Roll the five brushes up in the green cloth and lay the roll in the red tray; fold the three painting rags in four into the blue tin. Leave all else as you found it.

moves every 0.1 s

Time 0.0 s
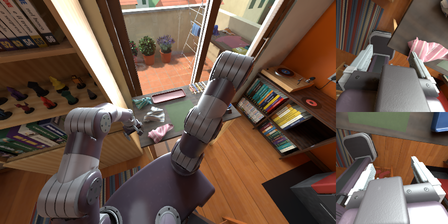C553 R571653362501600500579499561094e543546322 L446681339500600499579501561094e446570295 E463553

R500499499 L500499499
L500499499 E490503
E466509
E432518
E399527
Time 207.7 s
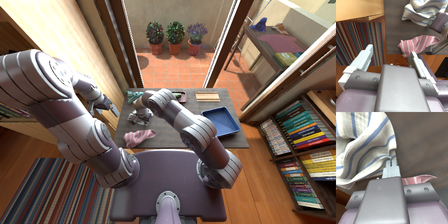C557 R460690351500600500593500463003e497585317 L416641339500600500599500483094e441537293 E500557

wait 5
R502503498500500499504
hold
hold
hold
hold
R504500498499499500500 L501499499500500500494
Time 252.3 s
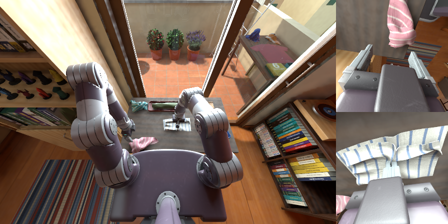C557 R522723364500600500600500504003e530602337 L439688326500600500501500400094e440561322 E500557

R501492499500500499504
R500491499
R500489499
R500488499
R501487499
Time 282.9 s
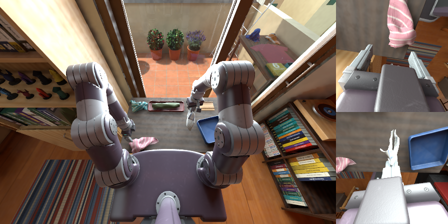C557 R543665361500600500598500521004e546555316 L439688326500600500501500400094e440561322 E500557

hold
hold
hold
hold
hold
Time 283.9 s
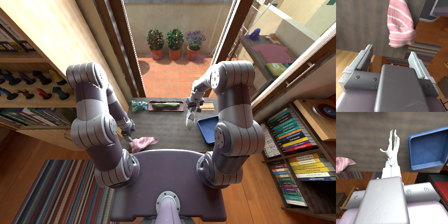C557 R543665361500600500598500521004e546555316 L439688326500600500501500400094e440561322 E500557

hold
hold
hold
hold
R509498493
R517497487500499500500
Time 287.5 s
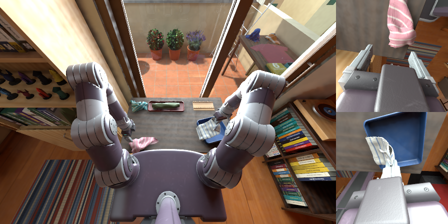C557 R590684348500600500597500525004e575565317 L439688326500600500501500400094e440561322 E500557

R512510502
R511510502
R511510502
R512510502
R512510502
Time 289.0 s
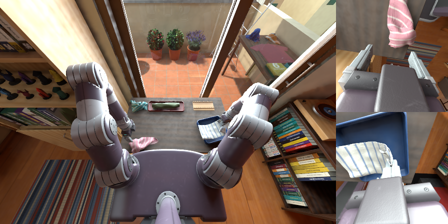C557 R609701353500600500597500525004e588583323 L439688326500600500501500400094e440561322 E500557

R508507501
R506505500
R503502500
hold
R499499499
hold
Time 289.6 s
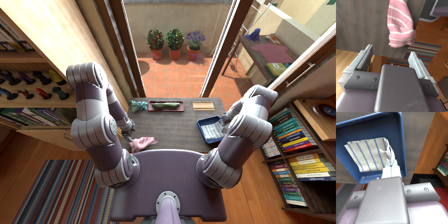C557 R611703353500600500597500525004e590586323 L439688326500600500501500400094e440561322 E500557

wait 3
R499499499
hold
hold
R499499499
hold
hold
R494499498
R488500496
R485500495
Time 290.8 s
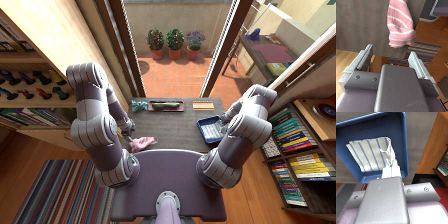C557 R608703353500600500597500524004e588586324 L439688326500600500501500400094e439561322 E500557

R485500496
R486501496
R487502496
R486503495
R486503496
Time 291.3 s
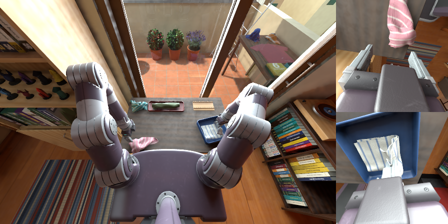C557 R601704351500600500597500525004e585585324 L439688326500600500501500400094e440561322 E500557

R487504496
R488504496
R488505496
R488505496
R489506496
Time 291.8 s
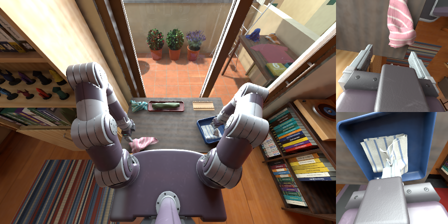C557 R595707349500600500597500524004e582586326 L439688326500600500501500400094e440561322 E500557

R490506497
R491507497
R491507496
R491508497
R492508497
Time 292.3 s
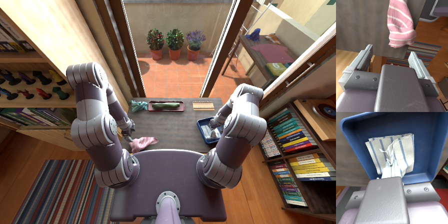C557 R590711348500600500597500524004e580588327 L439688326500600500501500400094e440561322 E500557

R493508497
R495509498
R496509499
R496509498
R498507498
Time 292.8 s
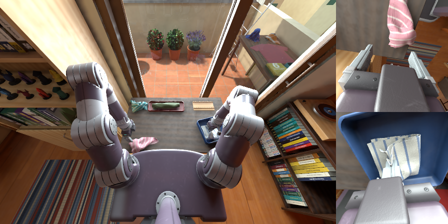C557 R587717347500600500597500525004e579593329 L439688326500600500501500400094e440561322 E500557

R499506499
R499506499
R500505499
R500505500
R500504500
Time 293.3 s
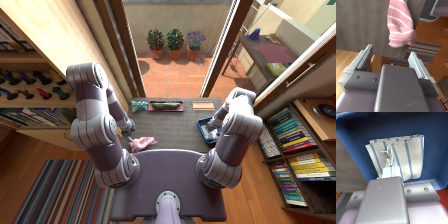C557 R587720348500600500597500525004e579596330 L439688326500600500501500400094e440561322 E500557

R500503499
hold
hold
hold
R499500499
R500502499
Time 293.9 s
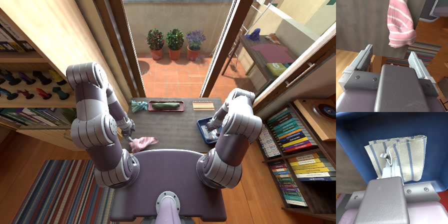C557 R587721347500600500597500525004e579597330 L439688326500600500501500400094e440561322 E500557

R500503499
R500502499
hold
hold
R497499498500500500513
R494499498
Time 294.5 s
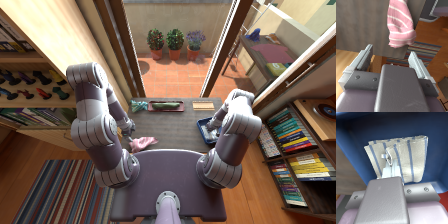C557 R587722347500600500597500524009e579598330 L439688326500600500501500400094e440561322 E500557

hold
hold
R499500499
hold
hold
R500499499
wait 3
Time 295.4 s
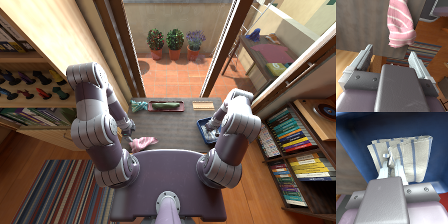C557 R586722347500600500597500525017e578598330 L439688326500600500501500400094e440561322 E500557

R497499498500500500513
R494499497
R495499498
hold
hold
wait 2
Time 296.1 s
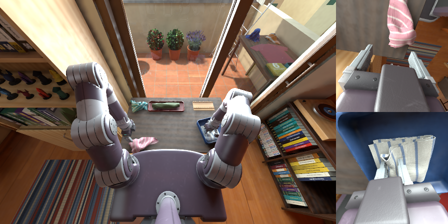C557 R584722347500600500597500525030e577598331 L439688326500600500501500400094e440561322 E500557

hold
R497499498500500500512
R494499498
hold
R498500499
hold
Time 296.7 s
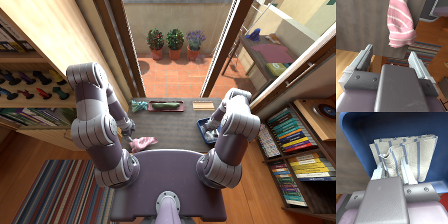C557 R583722346500600500597500525042e576597331 L439688326500600500501500400094e440561322 E500557

hold
R500499499
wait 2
R500494499
R500488499
R500484499
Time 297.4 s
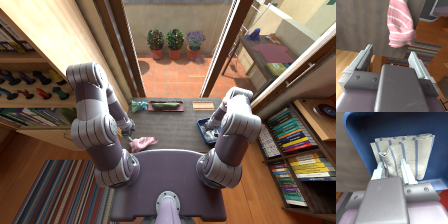C557 R583719346500600500597500525042e576595330 L439688326500600500501500400094e440561322 E500557

R500483498
R500480496
R499477495
R498474493
R497473491
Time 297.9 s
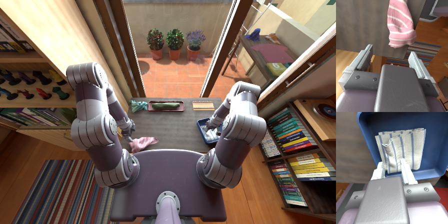C557 R582708344500600500597500525042e575585327 L439688326500600500501500400094e440561322 E500557

R494472489
R492471487500500500500
R491473487
R491476487
R493483491
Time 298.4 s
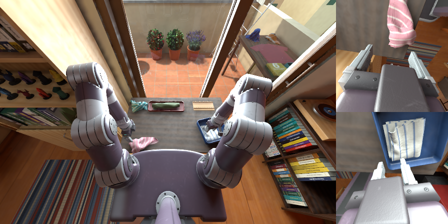C557 R578694338500600500597500525042e572571321 L439688326500600500501500400094e440561322 E500557

R496490495
R499496498
hold
hold
hold
R482499496500492500497 L499503498500500500493
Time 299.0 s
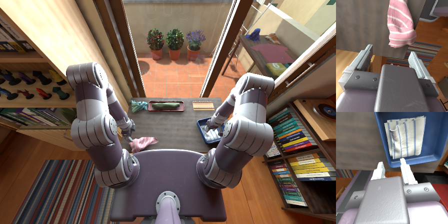C557 R578693337500600500597500525042e571569319 L439688326500600500501500400094e440561322 E500557

R465500494500485500500 L498507497
R457500493500482500500 L497509497500500500493
R456500493500481500500 L497508497
R457500493500481500500 L497508497500500500493
R458500493500481500500 L498508497
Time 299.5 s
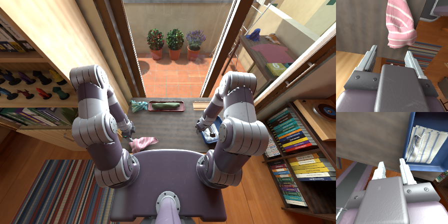C557 R558693334501600500585500553039e556568321 L438693325500600500501500400073e438565325 E500557

R458500493500482501500e466500498 L498508496500500500493
R457501493500482501500 L498508496
R457501493500481501500 L497508497500500500493
R457500493500481501500 L498508497
R458501493500482500500 L498508497501500500493
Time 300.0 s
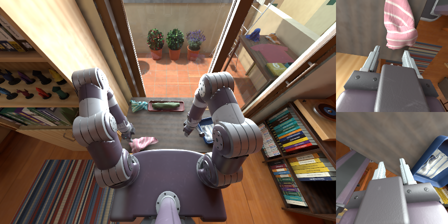C557 R535693331500600500563500577039e538567319 L437697324500600499501499400059e436569327 E500557

R459502494500483500500 L498508497
R460504495501484501500 L498508496500500500493
R462507495500485501500 L498508496
R464509496500487501500 L498508497500499500494
R464509497500488501500 L498508497
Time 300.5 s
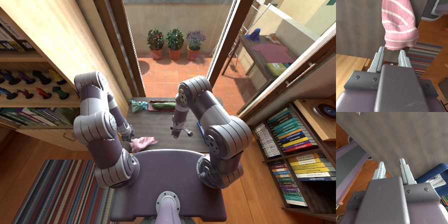C557 R515696329501600500540500592039e522571317 L435701322500600500501500400039e433574329 E500557

R465509497500488501500 L499508497
R465509497500488501500 L499507497
R465509497501488501500 L498508497
R465509497501487501500 L498507497
R465509497500488501500
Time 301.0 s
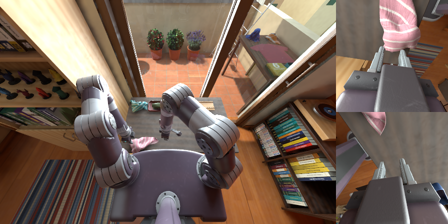C557 R497701328501600500519500598039e509577313 L434706321500600500501500400039e431579330 E500557

R466509497500488501500 L501501499
R468509497500489501500
R472508497500490501500 L501499499
R481505498500493501500
R490502499500496500500
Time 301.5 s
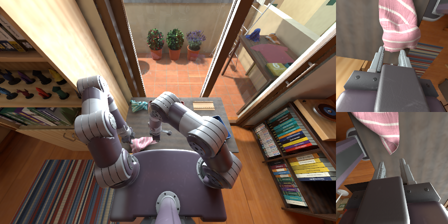C557 R482705326500600500501500600039e500583310 L434706321500600500501500400039e431580330 E500557

R496501499
hold
hold
hold
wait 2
R502499500 L502499499
